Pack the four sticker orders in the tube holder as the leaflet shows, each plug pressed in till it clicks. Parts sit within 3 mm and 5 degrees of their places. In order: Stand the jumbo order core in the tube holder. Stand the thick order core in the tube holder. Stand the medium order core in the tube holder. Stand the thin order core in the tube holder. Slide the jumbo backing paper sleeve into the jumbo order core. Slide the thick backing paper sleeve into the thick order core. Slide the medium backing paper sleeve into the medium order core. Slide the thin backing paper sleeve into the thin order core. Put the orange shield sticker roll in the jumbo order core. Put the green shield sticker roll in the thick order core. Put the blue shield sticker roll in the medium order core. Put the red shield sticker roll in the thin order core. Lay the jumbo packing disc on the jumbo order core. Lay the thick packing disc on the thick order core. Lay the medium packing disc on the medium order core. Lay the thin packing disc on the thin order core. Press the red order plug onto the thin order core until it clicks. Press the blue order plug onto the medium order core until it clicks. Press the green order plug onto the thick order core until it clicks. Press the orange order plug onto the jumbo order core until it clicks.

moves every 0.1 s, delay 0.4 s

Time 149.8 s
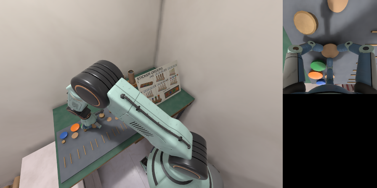C551 R412670317500600500506500400039t500472633i525514632m476514632e468544296

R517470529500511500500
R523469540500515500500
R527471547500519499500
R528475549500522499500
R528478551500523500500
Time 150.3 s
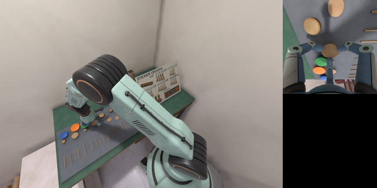C551 R415661321499600500498500400039t500472633i525514632m476514632e475537297

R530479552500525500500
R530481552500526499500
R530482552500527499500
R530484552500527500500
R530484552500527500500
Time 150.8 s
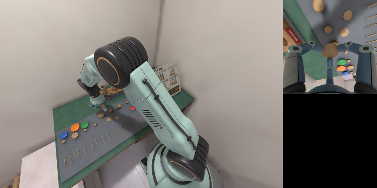C551 R430646347499600500461500408039t500472633i525514632m476514632e488532306

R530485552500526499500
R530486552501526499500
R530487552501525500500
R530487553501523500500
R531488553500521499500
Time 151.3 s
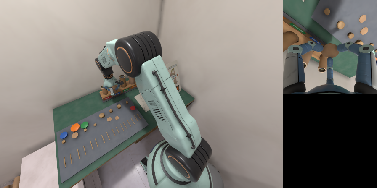C551 R446637376499600499421499439039t500472633i525514632m476514632e496534317

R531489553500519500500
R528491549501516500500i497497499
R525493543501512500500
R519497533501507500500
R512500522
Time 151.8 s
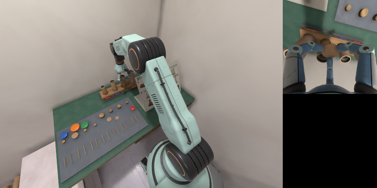C551 R463630404500600499402500479039t500472633i525514632m476514632e502545332

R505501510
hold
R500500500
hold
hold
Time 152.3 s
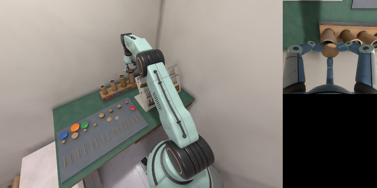C551 R473627422500600500400500494039t500472633i525514633m477514632e505558341

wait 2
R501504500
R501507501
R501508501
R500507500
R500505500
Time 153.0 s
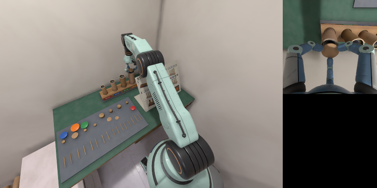C551 R474628423500600500400500494039t500472633i525514633m477514632e505558341

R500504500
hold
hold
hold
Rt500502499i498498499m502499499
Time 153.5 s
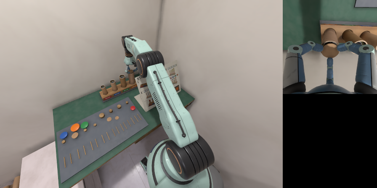C551 R474631423500600500400500494039t500472633i525514633m477514632e505559342

Rt500501500i499500500m501500500
Rt500498500i502501500m498501500
Rt500496500i504502501m496502500
hold
Rt500497500i502501500
hold
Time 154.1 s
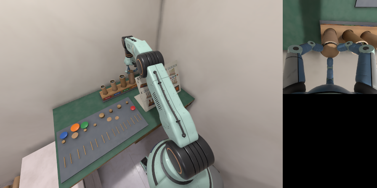C551 R474632423500600500400500494040t500472633i525514633m477514632e505559342

hold
hold
hold
R498492497t500502500i497499499m502498499
R493484491500499500500t500504499i494497498m505497498
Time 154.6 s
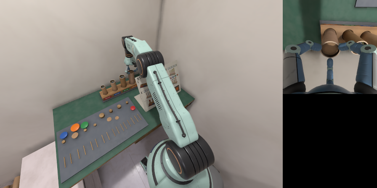C551 R474632423500600500400500494048t500468633i528516633m473516632e505559342

R483488476500498500500t500501500i498499500m502499500
R473497463500496500500t500499500i501501501m499501501
R467502455500495500500
R465505452499494500500i502501500
R464506451499493500500
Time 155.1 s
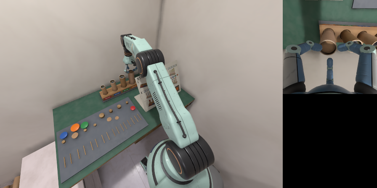C551 R470628418500600501400500493041t500471632i524514632m476514631e504553338

R465507451500492500500m499500500
R464508450500491500500
R464508451499492500500
R464509452499491500500
R465510452499491500500
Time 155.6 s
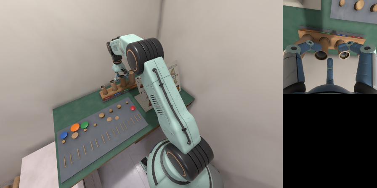C551 R451630392500600501402500480046t500469633i527516632m474516633e497539323

R465510451499491500500
R465510452500490500500
R465512451500490500500
R465512452499491501500
R465512452499490501500
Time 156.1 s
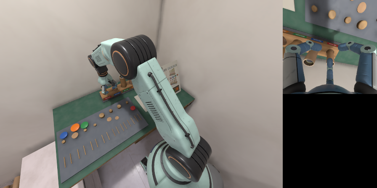C551 R432635366500600500407500464046t500469633i527516632m473516633e489534311

R465512452500491500500
R466514452500491500500
R465515452499491501500
R465515453499492501500
R466516453499493500500
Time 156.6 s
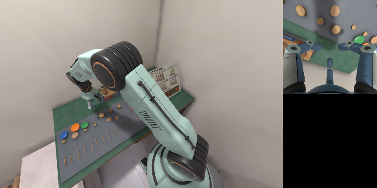C551 R415641342500600501414500449046t500469633i527516632m473516633e481535303

R466518453500493500500
R467521454500494501500
R470522459500495501500
R475523466499496501500
R484521477
